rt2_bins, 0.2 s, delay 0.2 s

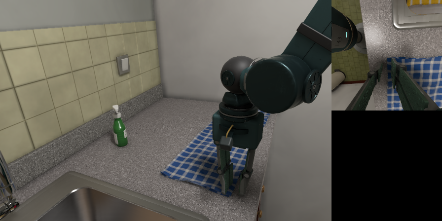R 417 4 27, 0 0 -100, 93 37 0, 29. Camera 89 419 454, 78 -50 -36, -56 -82 -8

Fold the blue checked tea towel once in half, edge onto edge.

0 128 128 139 128 128 128 209
